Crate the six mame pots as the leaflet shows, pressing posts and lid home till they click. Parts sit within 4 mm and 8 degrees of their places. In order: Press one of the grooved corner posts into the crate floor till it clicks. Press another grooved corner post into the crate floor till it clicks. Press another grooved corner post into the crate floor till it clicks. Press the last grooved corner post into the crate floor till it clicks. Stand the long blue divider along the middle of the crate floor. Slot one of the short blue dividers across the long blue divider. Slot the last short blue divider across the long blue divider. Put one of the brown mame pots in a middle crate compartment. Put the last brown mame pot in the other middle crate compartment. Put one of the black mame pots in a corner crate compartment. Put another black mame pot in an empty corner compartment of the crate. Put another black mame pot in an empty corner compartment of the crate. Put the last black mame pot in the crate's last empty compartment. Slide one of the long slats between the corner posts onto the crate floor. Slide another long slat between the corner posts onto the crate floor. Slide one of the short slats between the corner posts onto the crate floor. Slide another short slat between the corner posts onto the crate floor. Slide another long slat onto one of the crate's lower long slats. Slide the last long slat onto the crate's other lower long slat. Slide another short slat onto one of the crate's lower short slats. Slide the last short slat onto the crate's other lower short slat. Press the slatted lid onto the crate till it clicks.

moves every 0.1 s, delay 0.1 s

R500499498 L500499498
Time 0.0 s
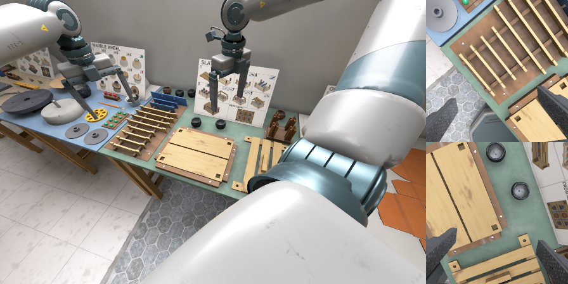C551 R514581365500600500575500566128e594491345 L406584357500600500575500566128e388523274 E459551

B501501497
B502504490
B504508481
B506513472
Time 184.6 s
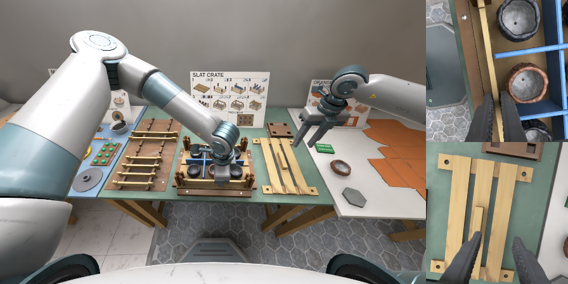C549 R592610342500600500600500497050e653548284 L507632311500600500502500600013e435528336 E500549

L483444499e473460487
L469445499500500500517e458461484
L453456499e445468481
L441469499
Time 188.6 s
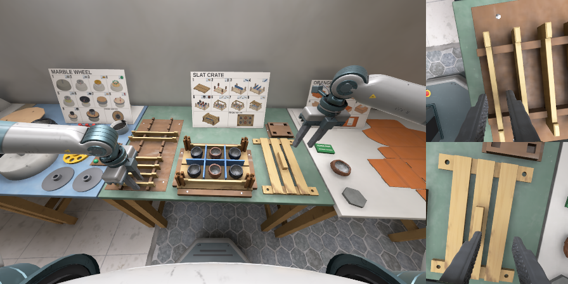C549 R592610342500600500600500497050e654548284 L422638311499600500502500600030e347542285 E500549

L500502499
hold
hold
L500499499500500500470
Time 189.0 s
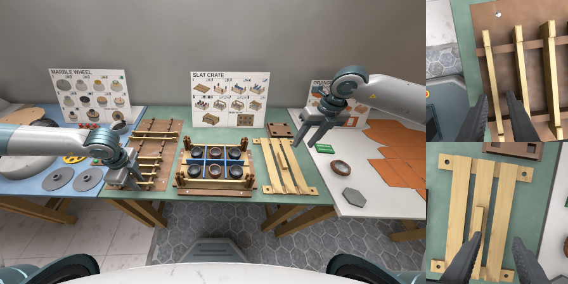C549 R592610342500600500600500497050e654548284 L422640311500600500502500600030e347543285 E500549

hold
hold
hold
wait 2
L500488499
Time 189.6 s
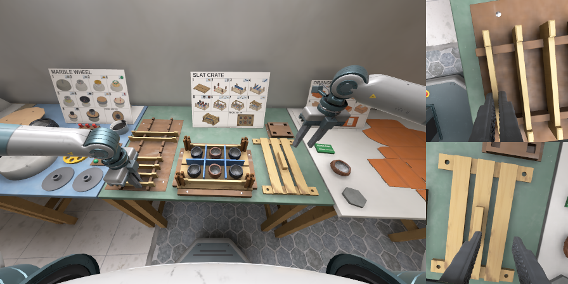C549 R592610342500600500600500497050e654548284 L422640311500600500502500600007e347543285 E500549

L500476499
L502459499500501500500
L505446500500502500500e500473495
L511438501500505500500e505467501
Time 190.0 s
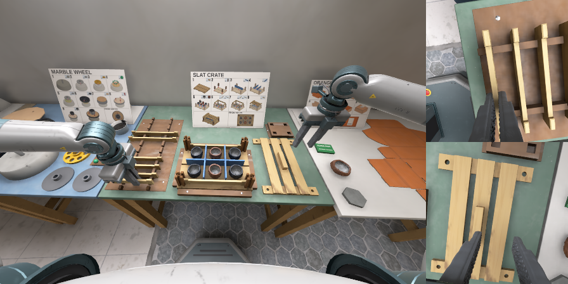C549 R592610342500600500600500497050e654548284 L423631311500600500503500600007e347540283 E500549

L519435502500508500500e512461509
L529438503500511500500
L537442504499515501500
L546449506499518500500
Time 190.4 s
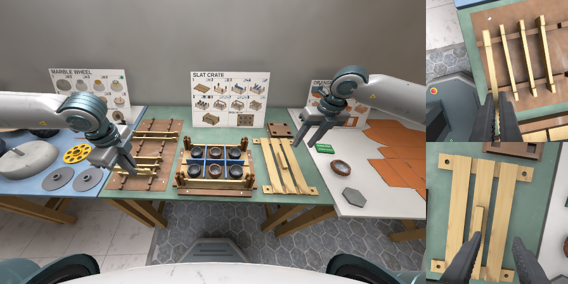C549 R592610342500600500600500497050e654548284 L429611313500600501512499599007e349529285 E500549

L553456507499521500500
L558464507500523500500e549466545
L560472507500524499500e554469544
L561479507500524499500
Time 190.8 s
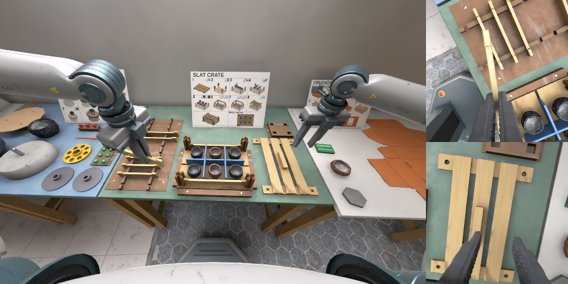C549 R592610342500600500600500497050e654548284 L446597315499600500535500594007e362516298 E500549

L561484508500524499500
L561489508500524499500
L561492508500524499500e558492536
L560496508500524499500e559495533
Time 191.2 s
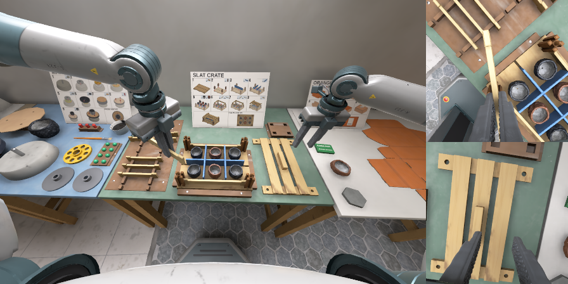C549 R592611342500600500600500497050e654548284 L466592318499600500559501581007e381509312 E500549

L560497508500524499500e559497530
L560498508501524499500e559500527
L560499508501524499500e559504525
L560500508501524499500e559506522
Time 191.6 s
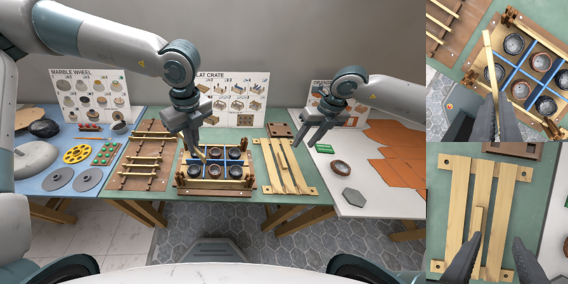C549 R592610342500600500600500497050e654548284 L486591321499600500579501562007e400507322 E500549

L560499508500525499500e559508520
L560500508500525499500e558509517
L560501508500524499500
L560504508501524499500
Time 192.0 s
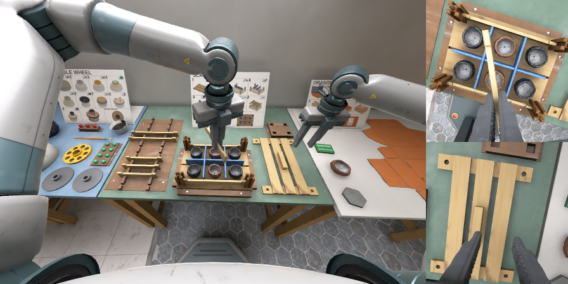C549 R592610342500600500600500497050e653548284 L505591325499600500593501538007e420509329 E500549

L560508508501524499500
L559517508501524499500
L555528507501522499500
L544539505501518499500e545532507
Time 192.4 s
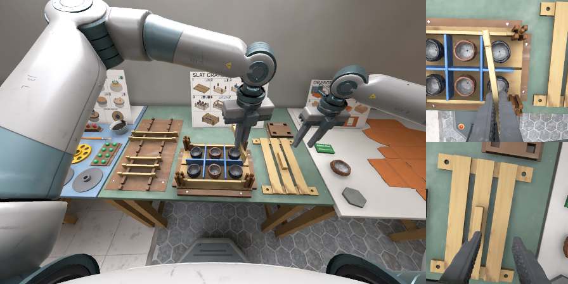C549 R592610342500600500600500497050e653548284 L525595328500600500599501511007e439514333 E500549

L530546503501512499500e533532506
L516543502501507499500e519528505
L506534501e509522504
L501521500e503515503
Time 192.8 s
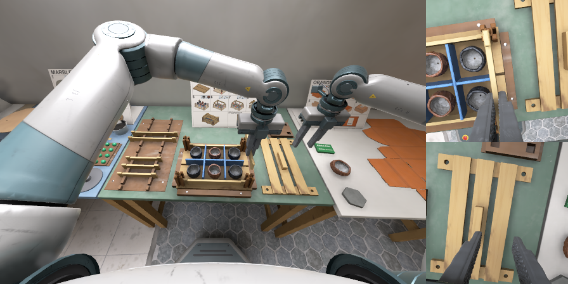C549 R592610342500600500600500497050e653548284 L535609329500600500600500498007e451524335 E500549

Le502507501
hold
hold
hold
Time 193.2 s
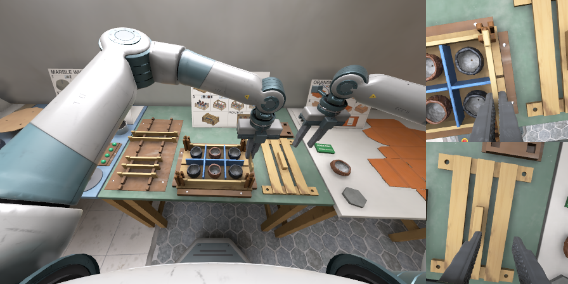C549 R592610342500600500600500497050e653548284 L535613329500600501600500497007e452526335 E500549

hold
hold
hold
L498499499
hold
hold
L498499499
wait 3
L499501498503499500500
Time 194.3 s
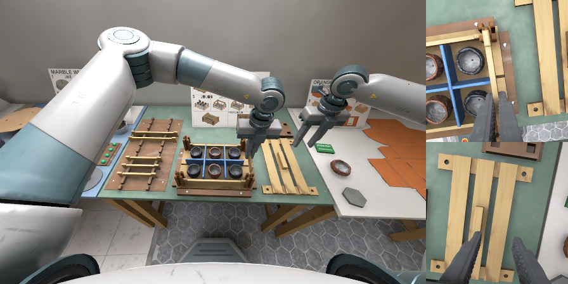C549 R592610342500600500600500497050e653548284 L535613329500600500600500497007e452526335 E500549

L499503497505499499500
L499506496506499499500
L499507497505500500500
L499505497503500500500
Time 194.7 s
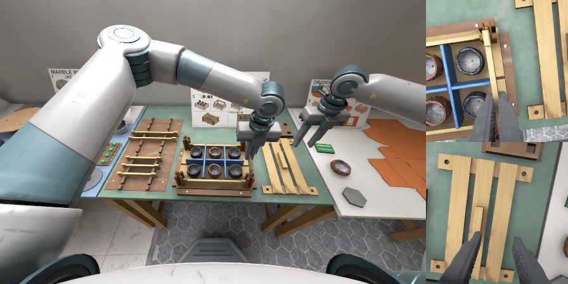C549 R592610342500600500600500497050e653548284 L535614329501600505600499498007e452525335 E500549

L499503497501500500500
L499502497498500500500
L498502497495500500500
L499503498494500500500
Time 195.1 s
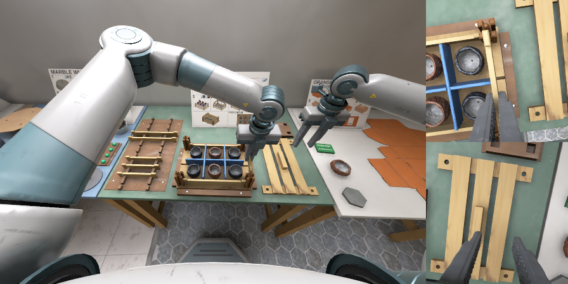C549 R592610342500600500600500497050e653548284 L535615328500600506600500498007e453526335 E500549

L499505499495500500500
L499508499
L499512500
L499517500499500500500
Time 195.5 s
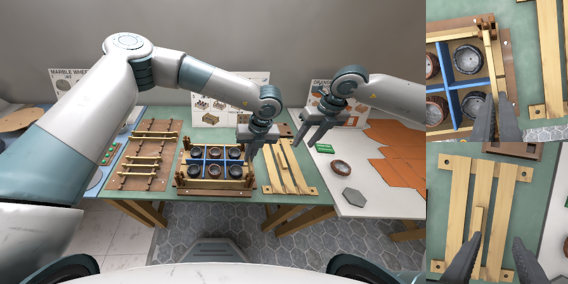C549 R592610342500600500600500497050e653548284 L535617328500600501600500498007e453529336 E500549

L499521500
L499524500
L499525499
L499526499
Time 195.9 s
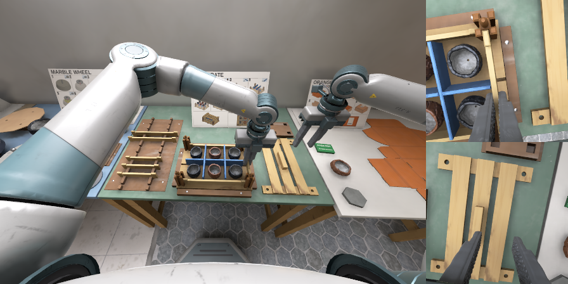C549 R592610342500600500600500497050e653548284 L535625329500600500600500498007e453533337 E500549

L499525499
L499521499
L499515499
L499509499
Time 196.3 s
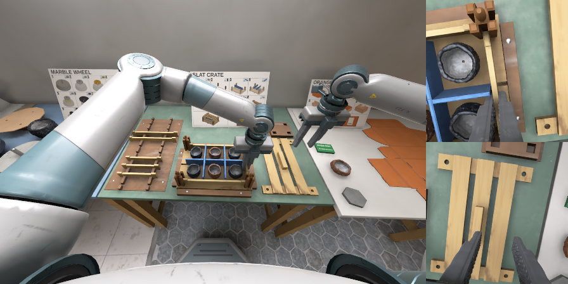C549 R592610342500600500600500497050e653548284 L535633329500600500600500498007e454539337 E500549

L499506499
hold
hold
hold
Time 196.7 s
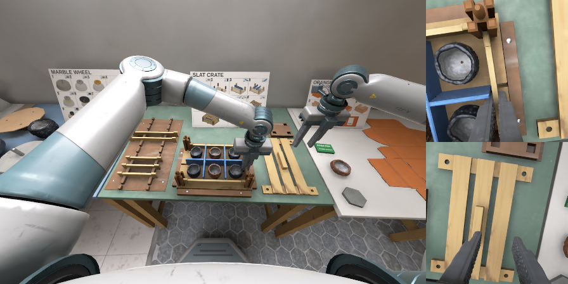C549 R592610342500600500600500497050e653548284 L535634329500600500600500498007e454540337 E500549

L499499499
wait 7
L499499499500500500510
L499499499500500500506
hold
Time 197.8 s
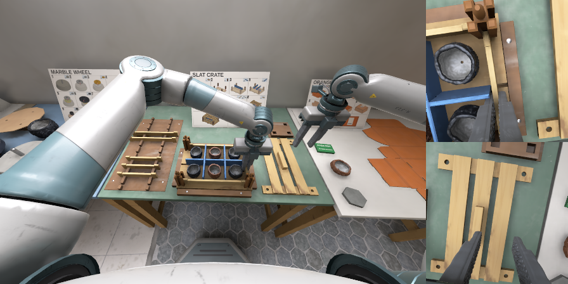C549 R592610342500600500600500497050e653548284 L535634329500600500600500498015e454540337 E500549

hold
L499497499
L499488499
L498476499
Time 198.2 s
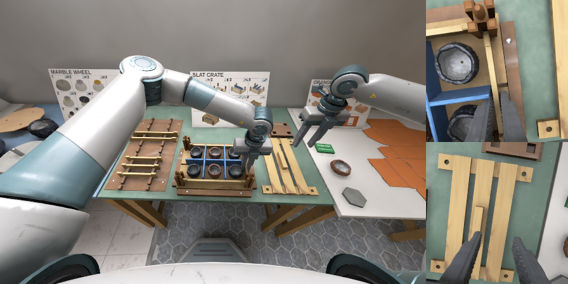C549 R592610342500600500600500497050e653548284 L535634329500600500600500498013e454540337 E500549

L496459499500499500500
L491447498500497500500
L477445497500491500500
L461453497500485500517
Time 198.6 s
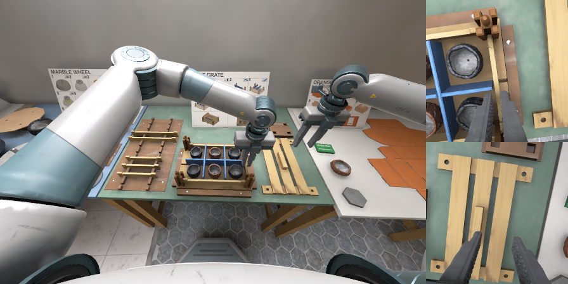C549 R592610342500600500600500497050e653548284 L534623329500600500600500499013e452534337 E500549

L447469497500480500500
L439483496500477500500e443482496
L436494495500476500500e442486494
L435498495499475500500
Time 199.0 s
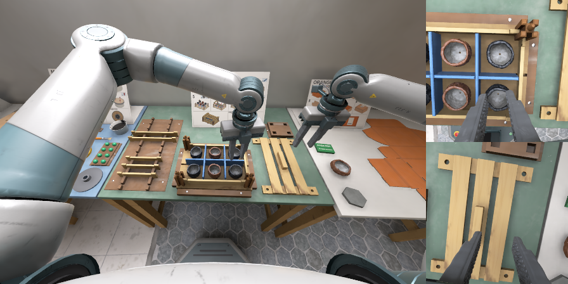C549 R592610342500600500600500497050e653548284 L520611328501600501598499518030e437524336 E500549

L435499495499475501500
L434499495499475501500
L434499495500475501500
L434499495500475500500e437498480
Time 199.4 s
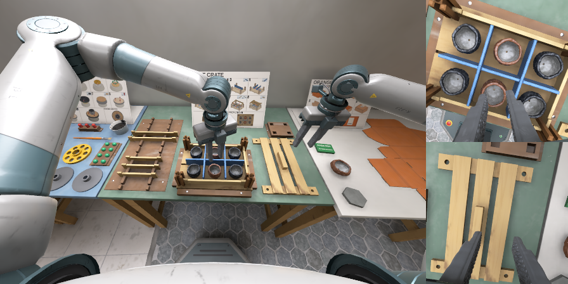C549 R592610342500600500600500497050e653548284 L499611327501600500589499545030e417522332 E500549

L434500495500475500500e437498476
L434500495499475501500e437499473
L434500495499475501500e437501469
L434499495499475501500
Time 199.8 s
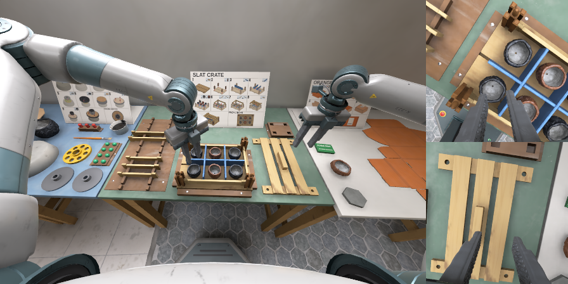C549 R592610342500600500600500497050e654548284 L478611325501600501573499568030e396521325 E500549

L434499495500475501500
L434499495500475501500
L435500495500475500500e442508454
L435500495500475500500e446509451
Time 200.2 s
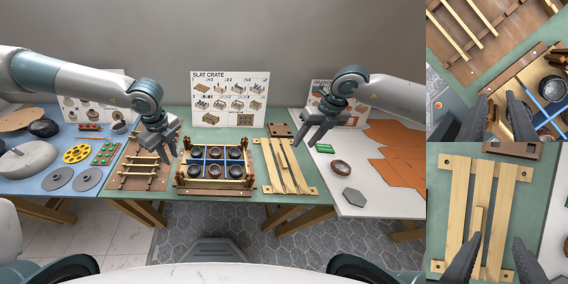C549 R592610342500600500600500497050e654548284 L457611324500600500551500586030e375522313 E500549

L435502495500475501500e448510449
L435504495500475501500e453515448
L438509496500476501500e457518449
L443514496499479501500e465520455
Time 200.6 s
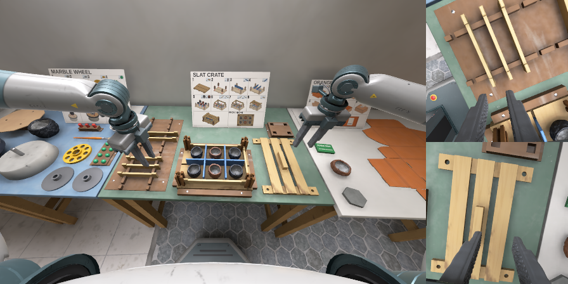C549 R592610342500600500600500497050e654548284 L436611323500600500525500597030e357526296 E500549

L457517496500484501500
L472518497500489501500
L486513498
hold
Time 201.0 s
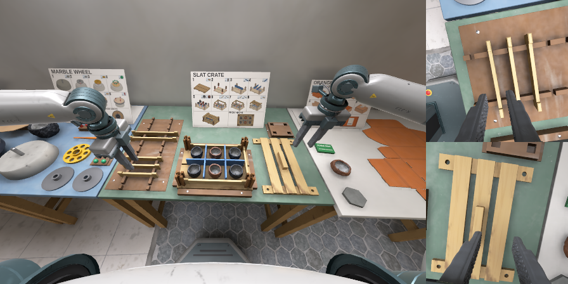C549 R592610342500600500600500497050e654548284 L421617322500600500504500600030e347532283 E500549

hold
L500500499500500500500
hold
hold
L502504499
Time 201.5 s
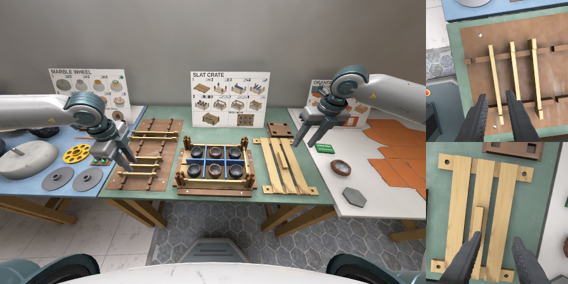C549 R592610342500600500600500497050e654548284 L419619322500600500502500600030e347533282 E500549

L504511499
L507522498
L509533498500500499500
L509539498e509515517
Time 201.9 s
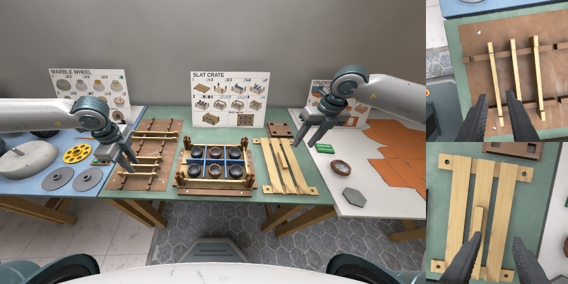C549 R592610342500600500600500497050e654548284 L420623322499600500502500600030e347534283 E500549

L507541499
L504536499
L502528499
L501518499
